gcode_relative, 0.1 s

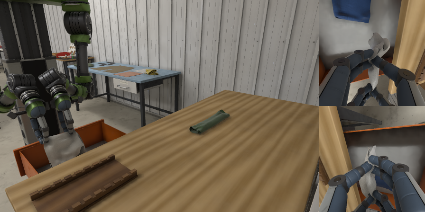R 459 -156 916, 31 0 -95, -95 -2 -31, 0, tips 0 -8 144, 12 3 147, -12 4 146. L 461 -64 916, 30 -3 -95, 95 -9 31, 0, tips 0 8 144, 12 -5 147, -12 -6 146. Base. Camera 1225 -342 1279, -65 68 -34, 73 69 -1

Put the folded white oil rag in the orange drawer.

T1 G91 G1 X6.3 Y0.1 Z-6.1 A0.0 B-1.2 C0.0 S0.0
T2 G91 G1 X5.8 Y0.0 Z-6.1 A-0.2 B-1.1 C0.0 S0.0
